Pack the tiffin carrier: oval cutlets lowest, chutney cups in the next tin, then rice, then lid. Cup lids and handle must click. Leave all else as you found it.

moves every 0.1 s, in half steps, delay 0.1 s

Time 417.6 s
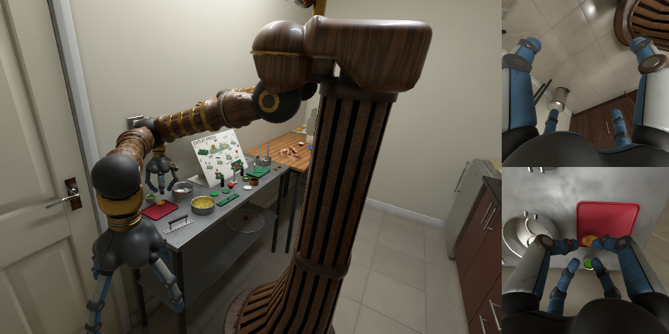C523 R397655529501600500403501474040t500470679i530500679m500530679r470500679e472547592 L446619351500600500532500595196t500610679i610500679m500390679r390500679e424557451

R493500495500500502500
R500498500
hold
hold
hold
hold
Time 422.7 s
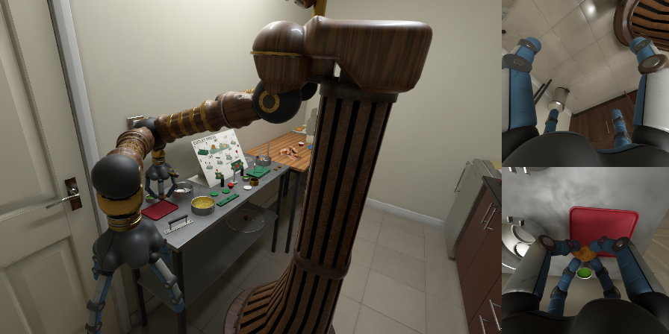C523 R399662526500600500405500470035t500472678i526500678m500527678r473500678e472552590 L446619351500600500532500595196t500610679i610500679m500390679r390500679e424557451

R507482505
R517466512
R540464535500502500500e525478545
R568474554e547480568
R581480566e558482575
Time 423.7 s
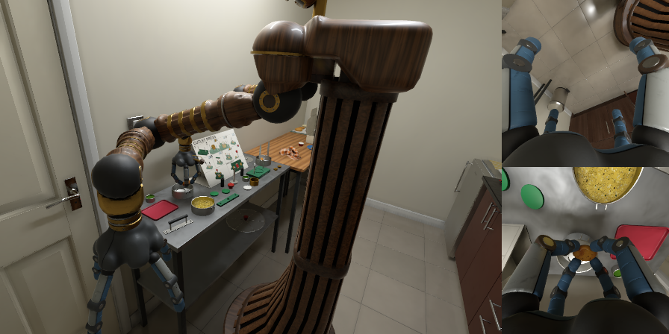C523 R427651550499600500404499472035t500472678i526500678m500526678r474500678e494542617 L446619351500600500532500595196t500610679i610500679m500390679r390500679e424557451

R576484573e576476553
R574484575500502498500e577476547
R572484577e580474543
R570482578500502498500e584474540
R568484578500504498500e584470536
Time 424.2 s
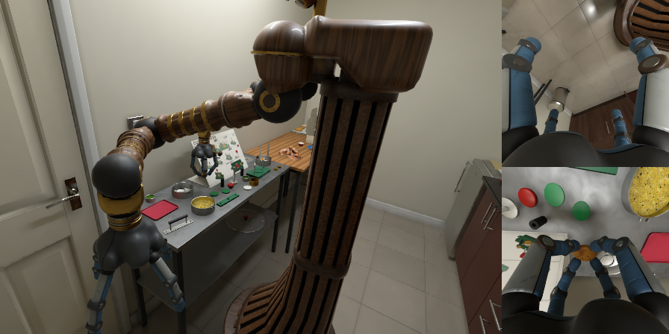C523 R448647571499600500403499474035t500472678i526500678m500526678r474500678e518535633 L446619351500600500532500595196t500610679i610500679m500390679r390500679e424557451

R568484578e583468530
R568482578500502498500e586466526
R568482578e584470520
R568482576e587470516
R568482576500502500500e581466509
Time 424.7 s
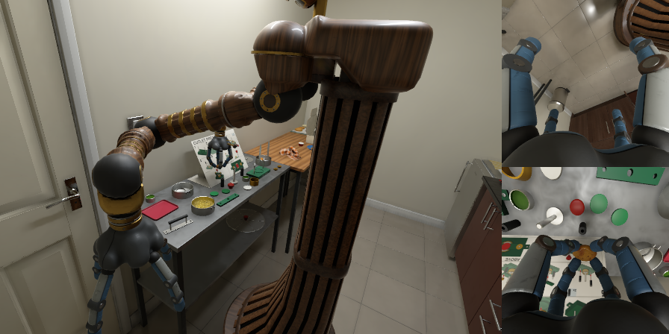C523 R466642594500600500403500476035t500472678i526500678m500526678r474500678e544526641 L446619351500600500532500595196t500610679i610500679m500390679r390500679e424557451

R566482578e582464505 Le501496506
R566484578500502498500e578468503
R568484576500502498500e577470499 Le500500504
R568482576e577464495
R568482576502502500500e576472490
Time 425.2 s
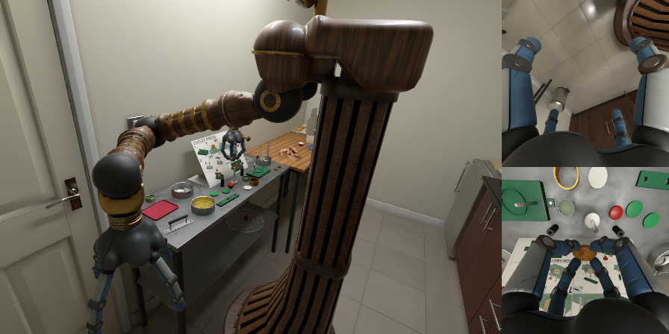C523 R485638616500600499403500477035t500472678i526500678m500526678r474500678e569516643 L446619351500600500532500595196t500610679i610500679m500390679r390500679e424557452

R568480578502504500500e568470488
R566482576
R566482576500502498500
R566482576500502498500
R565482580e554480482
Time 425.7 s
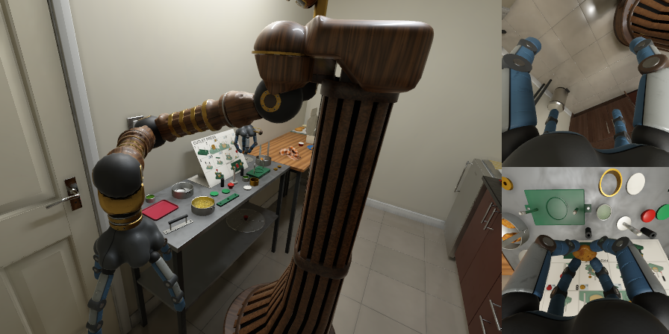C523 R503634638500600499402500480035t500472678i526500678m500526678r474500678e590508639 L446619351500600500532500595196t500610679i610500679m500390679r390500679e424557452

R565482580502502500500e544480483
R561482579e540488484
R559482583500502500500e536496486
R557482585500504500500e525496489
R555480585e517496492
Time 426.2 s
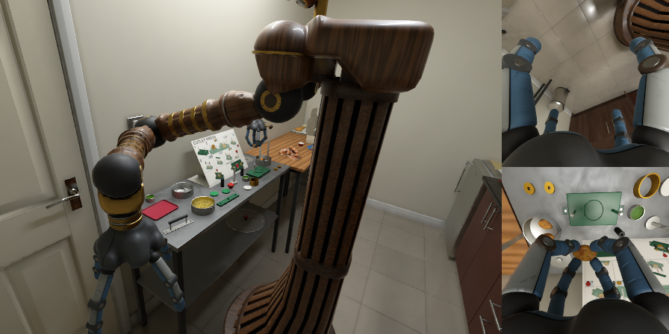C523 R522629664500600499402500482035t500472678i526500678m500526678r474500678e606504633 L446619351500600500532500595196t500610679i610500679m500390679r390500679e424557452

R553480586502502498500
R551482586
R549484586502502500500e504514500
R546492578502502500500e496512504
R535502562
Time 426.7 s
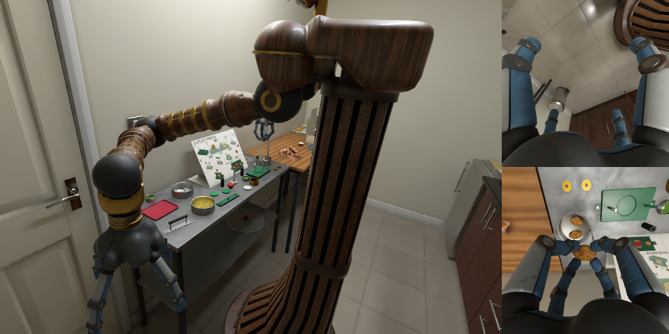C523 R535625689500600499401500483035t500472678i526500678m500526678r474500678e609506632 L446619351500600500532500595196t500610679i610500679m500390679r390500679e424557451

R520512535
R507516511
R502512498502502498500
hold
hold
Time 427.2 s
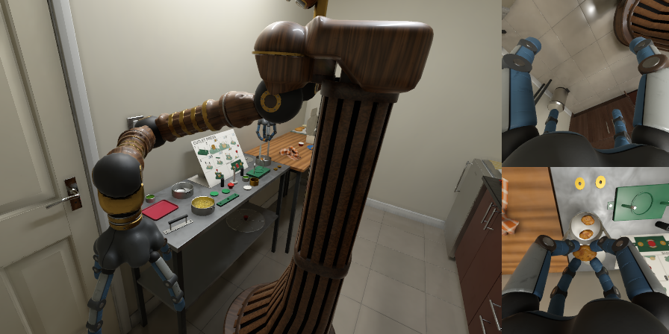C523 R538628694501600500401500484035t500472678i526500678m500526678r474500678e608510632 L446619351500600500532500595196t500610679i610500679m500390679r390500679e423557451

hold
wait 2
R500498496
hold
R498496496
R500496496500500502500
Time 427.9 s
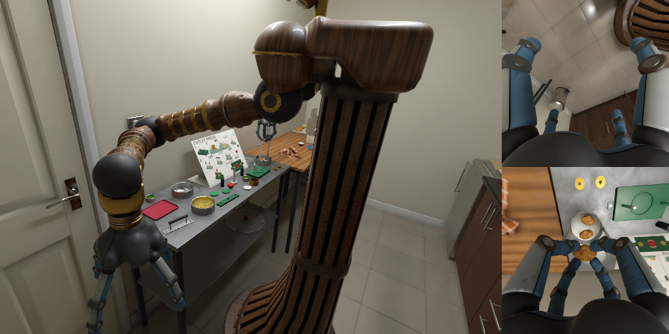C523 R538628694501600500401501484035t500472678i526500678m500526678r474500678e608510632 L446619351500600500532500595196t500610679i610500679m500390679r390500679e424557451

hold
hold
hold
hold
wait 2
R502510496498500496500
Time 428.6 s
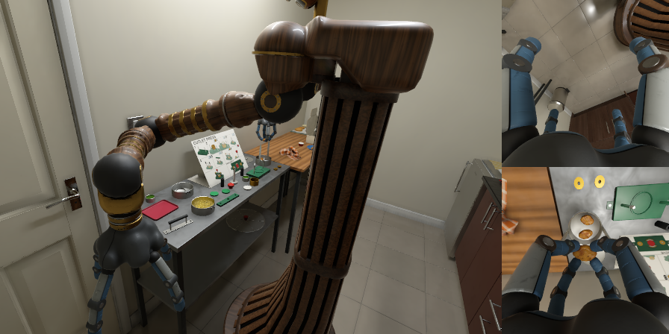C523 R538628693500600500401500484035t500472678i526500678m500526678r474500678e608510632 L446619351500600500532500595196t500610679i610500679m500390679r390500679e424557451

R505526494495500489500
R507546493490498483500e443528526
R509564493485498476500e424542530
R507574493483500474500e412560530 Le504500504
R507576495485500474500e408570526
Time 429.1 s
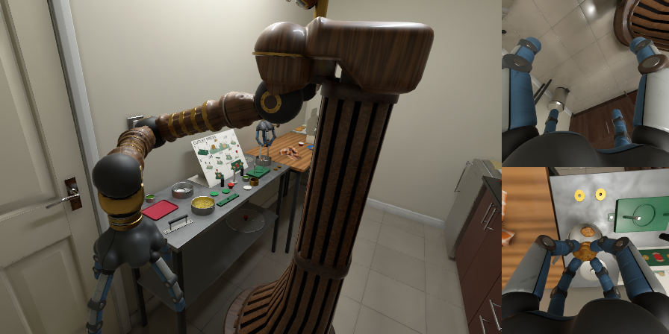C523 R540641692514598490402513483035t500472678i526500678m500526678r474500678e598516637 L446619351500600500532500595196t500610679i610500679m500390679r390500679e423557452

R507576495487500474500e405574519
R503574494488500479500e416586509
R500564496493498487500e446580498
R502554496e470562495
R502536498
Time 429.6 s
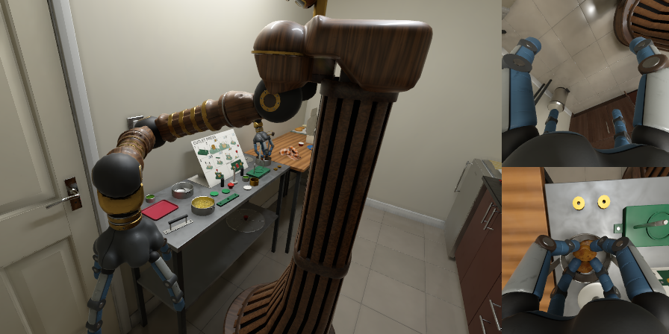C523 R541661691532592479406528480035t500472678i526500678m500526678r474500678e578537640 L446619352500600500532500595196t500610679i610500679m500390679r390500679e424557451

R502520498
R502506498
R500500496502500500500
hold
hold
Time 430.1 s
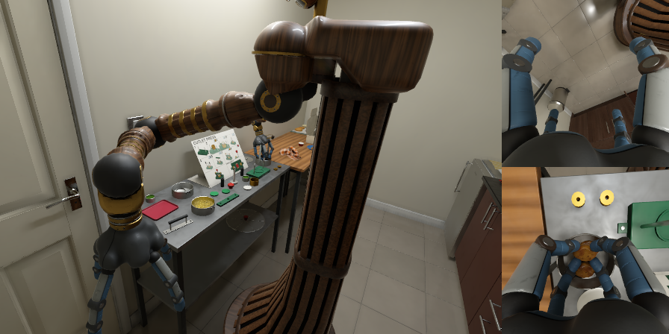C523 R541666691532593480406528480035t500472678i526500678m500526678r474500678e576542639 L446619351500600500532500595196t500610679i610500679m500390679r390500679e424557451

hold
Ri500500499m499500500r501500500
Rt500499500i502500500m500502500r498500500
Rt500498501i504500501m500504501r496500501
hold
hold
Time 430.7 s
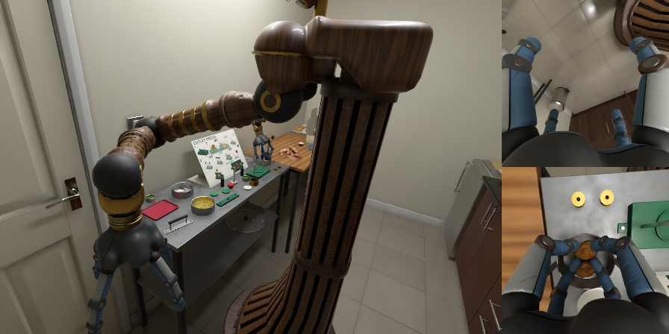C523 R541665691532593480406528480037t500471678i528500678m500528678r472500678e576542639 L446619351500600500532500595196t500610679i610500679m500390679r390500679e424557451

Rr499500500
hold
hold
hold
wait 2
R500478498
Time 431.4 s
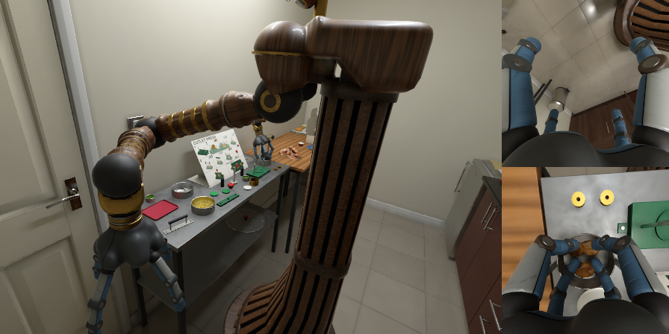C523 R541665691532593480406528480040t500470679i530500679m500530679r470500679e576542639 L446619351500600500532500595196t500610679i610500679m500390679r390500679e424557451

R500454498
R502424498
R502402496e524434505
R502390496e520422504
R501392490500502502500e524428501
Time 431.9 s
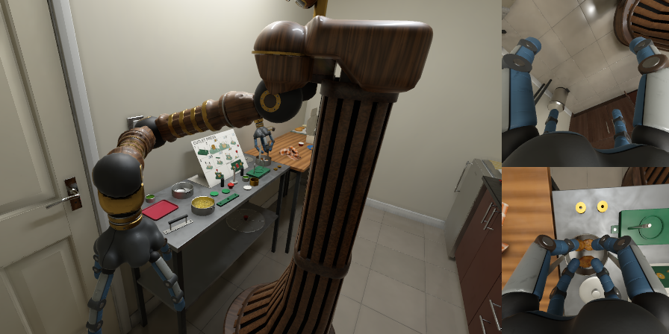C523 R541647691532593481406528480040t500470679i530500679m500530679r470500679e582531640 L446619351500600500532500595196t500610679i610500679m500390679r390500679e424557451

R502400468502504504500e541430493 Le501496506
R504414444502504504500e556432484
R505448418504504504500e556450482
R504484398504504504500e555468480
R500508391501504506500e544482483
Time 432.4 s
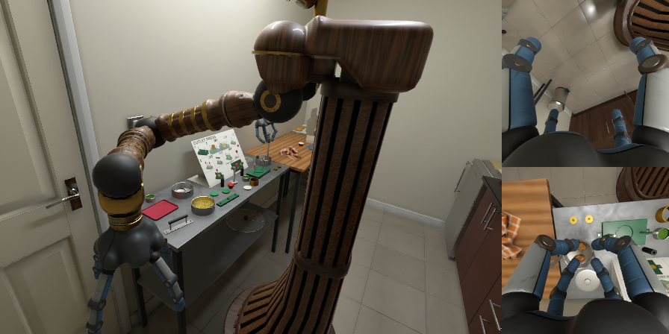C523 R541627677528595484405525484040t500470679i530500679m500530679r470500679e596511637 L446619351500600500532500595196t500610679i610500679m500390679r390500679e424557451

R494520391501504506500
R484524394504504504500
R474526396503504506500e508508497
R465524399501504506500e498512502
R457524402501504506500e489522507
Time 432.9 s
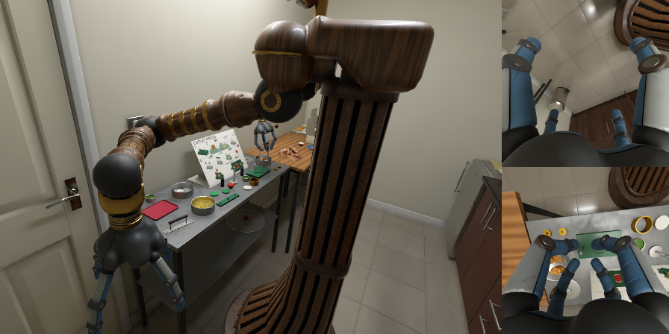C523 R537633648522597487403521488040t500470679i530500679m500530679r470500679e605508633 L446619351500600500532500595196t500610679i610500679m500390679r390500679e424557452

R450524406503504506500e477524511
R448524408503504506500e472528513
R448526408503504506500e466536514
R448524410503504506500e460538516
R446524407503504506500e450540516
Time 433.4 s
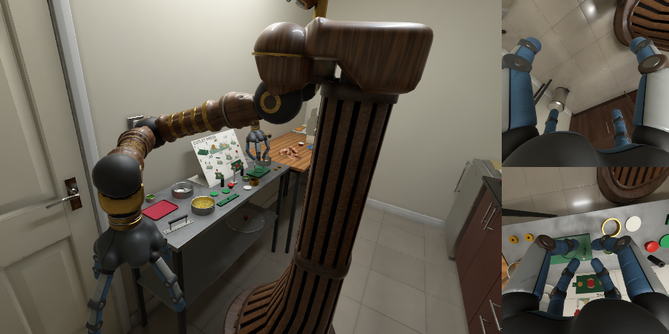C523 R521641621516598490401516493040t500470679i530500679m500530679r470500679e597516637 L446618351500600500532500595196t500610679i610500679m500390679r390500679e424557452

R448524408503504506500
R448524410503504506500
R446524411503504506500
R441526413503504506500
R437524414503504506500
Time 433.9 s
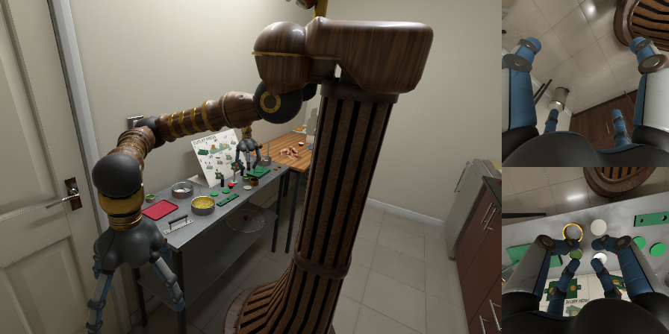C523 R505649596511599493401511498040t500470679i530500679m500530679r470500679e581532640 L446619351500600500532500595196t500610679i610500679m500390679r390500679e424557452

R433524418503504506500e409558502
R430524422503502506500e406556497
R426524427505502507500e407564489
R421522433505504507500e407566483
R417522436503504506500e406558479
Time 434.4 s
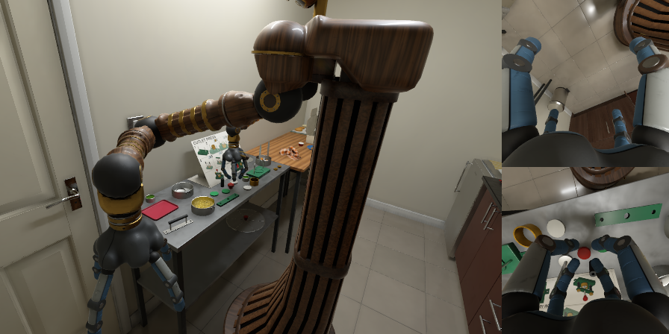C523 R486655577506600497400506501040t500470679i530500679m500530679r470500679e561545640 L446619351500600500532500595196t500610679i610500679m500390679r390500679e424557452

R416522442503504506500e406550475
R421518451503504506500e416540474
R430516460503502506500
R451510474
R472506485502500504500
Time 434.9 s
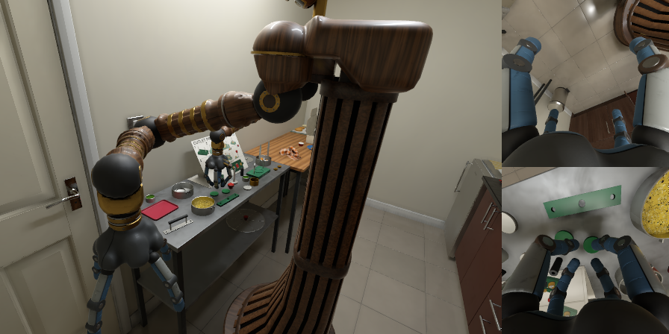C523 R464661564502600500400502504040t500470679i530500679m500530679r470500679e537558633 L446619351500600500532500595196t500610679i610500679m500390679r390500679e424557452

R487502492
hold
hold
hold
R502498500
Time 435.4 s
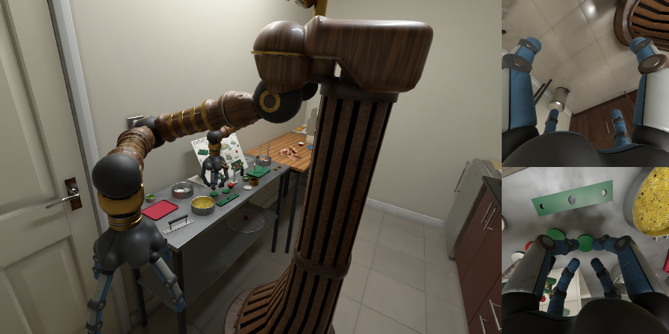C523 R462662562500600500400500504040t500470679i530500679m500530679r470500679e533560631 L446619351500600500532500595196t500610679i610500679m500390679r390500679e424557451

hold
R504498500
hold
hold
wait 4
R500516502t500495500i505500500m500505500r495500500
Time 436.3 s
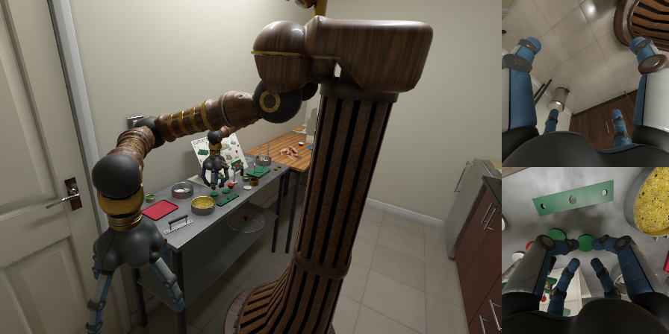C523 R462661563500600500400500504040t500470679i530500679m500530679r470500679e534560631 L446619351500600500532500595196t500610679i610500679m500390679r390500679e424557452

R496534502500502502500t500492500i509500500m500508500r492500500
R496544500
R500546500
R502538500e493516491
R502524500
